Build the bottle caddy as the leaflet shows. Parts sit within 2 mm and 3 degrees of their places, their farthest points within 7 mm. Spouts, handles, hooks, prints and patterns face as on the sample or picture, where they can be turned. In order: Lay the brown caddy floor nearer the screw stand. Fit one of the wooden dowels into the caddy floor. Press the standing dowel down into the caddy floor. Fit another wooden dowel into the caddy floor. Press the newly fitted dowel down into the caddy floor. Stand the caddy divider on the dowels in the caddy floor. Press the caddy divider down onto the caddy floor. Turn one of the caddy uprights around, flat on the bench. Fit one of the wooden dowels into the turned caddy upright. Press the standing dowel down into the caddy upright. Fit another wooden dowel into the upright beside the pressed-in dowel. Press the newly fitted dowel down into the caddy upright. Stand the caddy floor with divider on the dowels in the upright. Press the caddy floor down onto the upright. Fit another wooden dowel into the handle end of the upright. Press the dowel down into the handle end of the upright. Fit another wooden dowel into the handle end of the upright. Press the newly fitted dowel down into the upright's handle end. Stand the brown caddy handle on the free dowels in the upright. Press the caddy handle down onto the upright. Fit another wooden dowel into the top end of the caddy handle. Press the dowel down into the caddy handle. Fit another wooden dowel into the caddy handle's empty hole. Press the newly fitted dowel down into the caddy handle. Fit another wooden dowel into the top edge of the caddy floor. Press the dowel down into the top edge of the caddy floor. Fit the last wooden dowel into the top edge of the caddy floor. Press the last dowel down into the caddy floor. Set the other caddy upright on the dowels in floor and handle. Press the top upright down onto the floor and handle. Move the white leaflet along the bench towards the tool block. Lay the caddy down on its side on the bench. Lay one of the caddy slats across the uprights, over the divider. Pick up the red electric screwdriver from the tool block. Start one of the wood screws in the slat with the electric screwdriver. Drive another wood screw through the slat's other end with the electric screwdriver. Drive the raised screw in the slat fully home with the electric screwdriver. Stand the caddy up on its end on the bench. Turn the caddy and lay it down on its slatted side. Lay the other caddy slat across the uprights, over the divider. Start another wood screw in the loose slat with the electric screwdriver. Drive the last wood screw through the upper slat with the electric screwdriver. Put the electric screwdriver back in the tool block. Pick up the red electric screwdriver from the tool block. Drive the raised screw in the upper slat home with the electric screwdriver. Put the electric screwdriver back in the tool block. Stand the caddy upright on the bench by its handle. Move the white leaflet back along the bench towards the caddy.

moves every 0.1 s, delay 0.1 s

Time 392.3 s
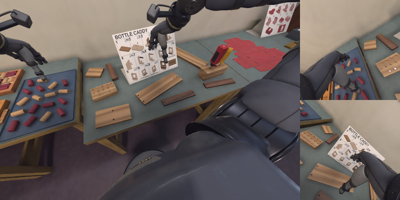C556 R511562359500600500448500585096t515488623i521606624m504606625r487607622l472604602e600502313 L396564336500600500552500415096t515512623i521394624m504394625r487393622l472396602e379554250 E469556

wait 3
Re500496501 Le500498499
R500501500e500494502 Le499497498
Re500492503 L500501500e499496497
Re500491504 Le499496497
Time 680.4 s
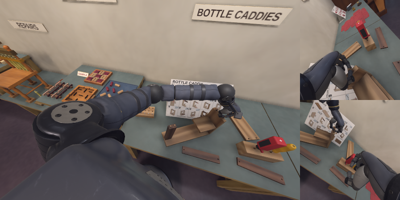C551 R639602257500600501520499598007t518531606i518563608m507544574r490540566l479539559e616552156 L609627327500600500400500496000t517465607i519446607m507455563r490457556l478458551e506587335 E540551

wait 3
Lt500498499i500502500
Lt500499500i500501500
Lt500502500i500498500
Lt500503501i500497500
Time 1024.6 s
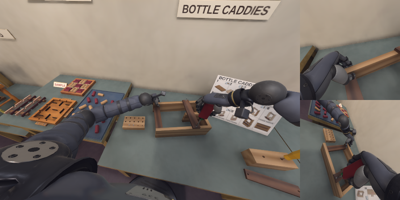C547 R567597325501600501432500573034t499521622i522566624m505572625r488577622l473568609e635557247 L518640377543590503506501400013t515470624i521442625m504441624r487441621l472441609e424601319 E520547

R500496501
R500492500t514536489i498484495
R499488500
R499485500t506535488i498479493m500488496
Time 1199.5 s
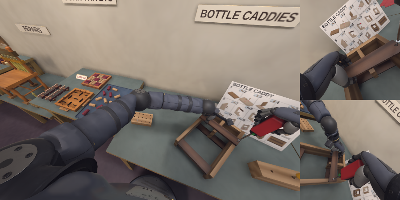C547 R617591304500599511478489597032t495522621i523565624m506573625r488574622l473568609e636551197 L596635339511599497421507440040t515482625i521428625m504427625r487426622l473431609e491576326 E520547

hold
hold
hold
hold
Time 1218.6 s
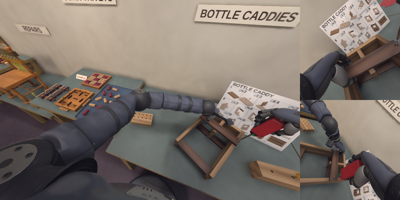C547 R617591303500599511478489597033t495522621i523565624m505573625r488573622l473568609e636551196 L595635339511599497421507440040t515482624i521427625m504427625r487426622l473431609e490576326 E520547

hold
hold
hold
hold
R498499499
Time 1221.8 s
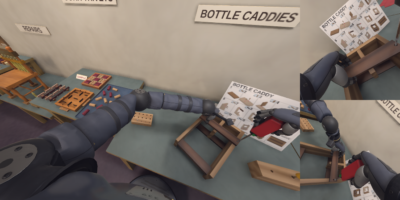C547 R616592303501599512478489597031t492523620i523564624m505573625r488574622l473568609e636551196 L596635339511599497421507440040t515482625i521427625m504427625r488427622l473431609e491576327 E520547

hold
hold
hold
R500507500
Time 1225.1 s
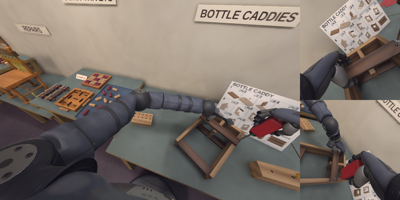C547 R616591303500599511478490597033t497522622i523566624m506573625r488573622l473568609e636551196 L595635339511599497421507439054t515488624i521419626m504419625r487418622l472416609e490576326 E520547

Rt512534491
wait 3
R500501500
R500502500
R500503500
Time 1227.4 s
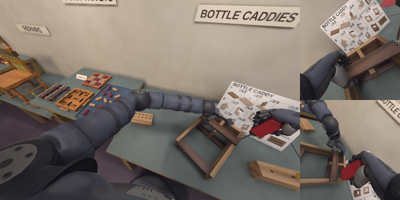C547 R616592303501599512477489597031t493523621i523564623m506573625r488574622l473568609e636551196 L596635339511599497421508439054t515488624i521419626m504419625r487418622l472416609e491576326 E520547

hold
hold
hold
hold
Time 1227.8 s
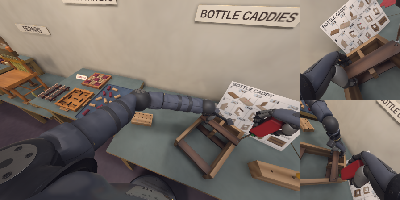C547 R616592303501599512477489597031t493523621i523564623m506573625r488574622l473568609e636551196 L596635339511599497421508439054t515488624i521419626m504419625r487418622l472416609e491576326 E520547

hold
hold
hold
Rt518533492r501496499
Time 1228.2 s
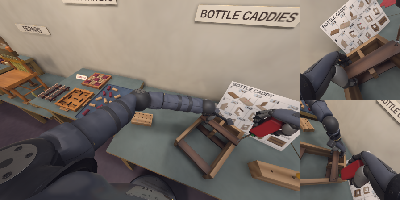C547 R616592303501599512477489597031t493523621i523564623m506573625r488574622l473568609e636551196 L596635339511599497421508439054t515488624i521419626m504419625r487418622l472416609e491576326 E520547

hold
hold
hold
hold
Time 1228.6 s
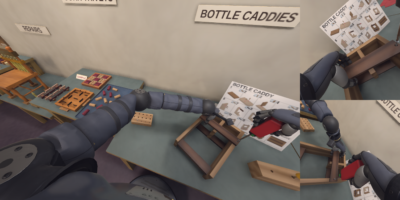C547 R616592303501599512477489597031t494522621i523564623m506573625r488573622l473568609e636551196 L596635339511599497421507439054t515488624i521419626m504419625r487418622l472416609e491576326 E520547

hold
hold
hold
hold
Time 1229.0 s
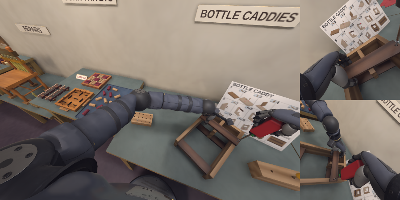C547 R616592303501599512477489597031t494522621i523564623m506573625r488573622l473568609e636551196 L596635339511599497421507439054t515488624i521419626m504419625r487418622l472416609e491576326 E520547

hold
Rt519533491r500497500
hold
hold
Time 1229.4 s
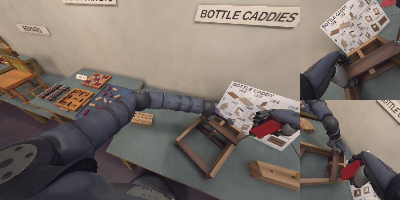C547 R616592303501599512477489597032t494522621i523565623m506573625r488573622l473568609e636551196 L596635339511599497421507439054t515488624i521419626m504419625r487418622l472416609e491576326 E520547

R500503500
R500501499
R500497499
R500491499
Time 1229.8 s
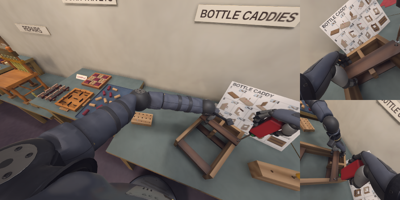C547 R616592302500599511477489597032t496522621i523565624m506573625r488573622l473568609e636551196 L595635339511599497421507439054t515488624i521419626m504419625r487418622l472416609e490576326 E520547

R499488499
R499487500
R499491500t512534490r501497499
hold
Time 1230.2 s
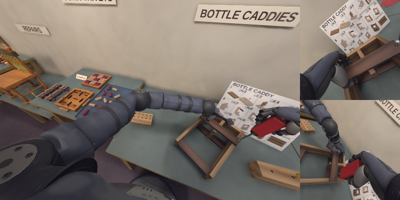C547 R616588302500599511478490597034t500521622i523567624m506573625r488572622l473568609e636551196 L596635339511599497421507439054t515488624i521419626m504419625r487418622l472416609e490576326 E520547

Rt510534490i497482494
hold
Lt500499500i500501500m500501500r500501500
Lt500490500i500509500m500509500r500509500l500508500
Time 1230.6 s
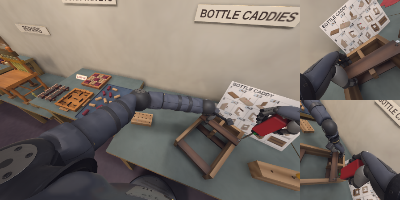C547 R616588302500599511478490597033t498522622i522567624m506573625r488573622l473568609e636551196 L595635339511599497421507439054t515488624i521419626m504419625r487418622l472416609e490576326 E520547

Rt510534490 Lt500488500i500512500m500512500r500512500l500511500
Lt500488500i500512500m500512500r500512500l500511500
Lt500497499i500501499m500499499r500501499l500504500
Lt500488498i500502499m500499499r500502499
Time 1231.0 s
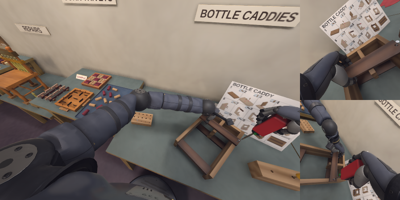C547 R616588302500599511478490597033t495522621i522566624m506573625r488573622l473568609e636551196 L595635339511599497421507439041t515484625i521428626m504427626r487428622l472428610e490576326 E520547

Lt501480495i500505498m500500498r500502499
Lt501481496i499508499m500503499r500502499
Rt512532491m500486495 Lt501480496i499510498m500506499r501503499l500502500
Lt501481496m500507499
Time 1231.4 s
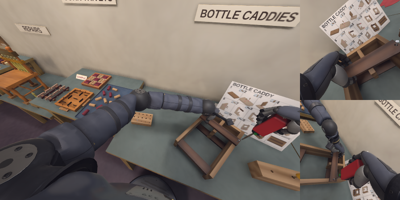C547 R616588302500599511478490597032t495522621i522566624m506573625r488573622l473568609e636551196 L595635339511599497421507440040t515481624i521426625m504425625r487425622l472428610e490576326 E520547

Li500511498r500503499
hold
L499500500500499500500i500510498
L498500499
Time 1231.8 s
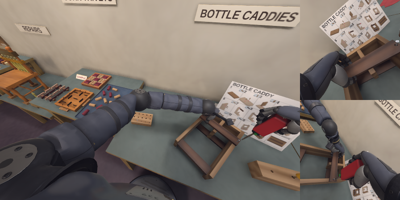C547 R616588302500599511478490597032t494522621i522566624m506573625r488573622l473568609e636551196 L595635339511599497421507439040t515481624i521426625m504426625r487425621l472430610e490576326 E520547

L497500498500498500500e497504500
L496499498e496508499
L497499499e497507499
L499500500500499500500
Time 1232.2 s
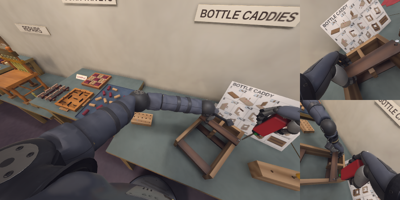C547 R616588302500599511478490597032t494522621i522566624m506573625r488573622l473568609e636551196 L594635338511599498422507438040t515481624i521426625m504426625r487425621l472430610e489578326 E520547

L500500499
L500499499
hold
hold
hold
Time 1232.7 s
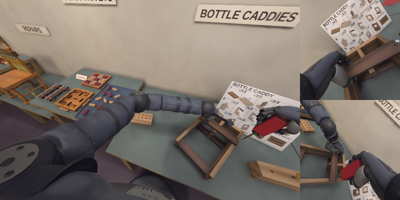C547 R616588302500599511478490597032t494522621i522566624m506573625r488573622l473568609e636551196 L594635338511599498422507437040t515481624i521426625m504426625r487425621l472430610e489578326 E520547

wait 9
L498500499500501500500
hold
hold
hold
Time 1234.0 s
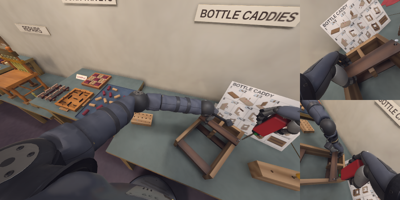C547 R616588302500599511478490597032t494522621i522566624m506573625r488573622l473568609e636551196 L594635338511599497422507438041t515482624i521426625m504426625r487425621l472430610e489579326 E520547

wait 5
Lt500490498i500505499m500503499r500501500
Lt500501500i500501500m500501500r500501500
Lt500502500i500499500m500498500r500498500l500498500
Lt500502500i500497500m500497500r500497500l500497500
Lt500503500i500496500m500495500r500495500l500495500
Lt500507500i500492500m500492500r500492500l500488500
Lt500506500m500494500r500494500l501490500
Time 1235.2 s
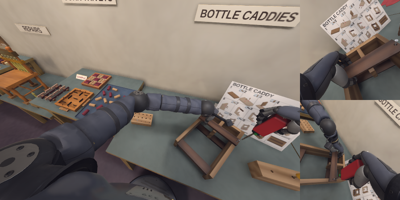C547 R616588302500599511478490597032t494522621i522566624m506573625r488573622l473568609e636551196 L594635338511599497422507438050t515486624i521421625m504420625r487420621l472423610e489579326 E520547

hold
Ll500496499
hold
Ll500498500
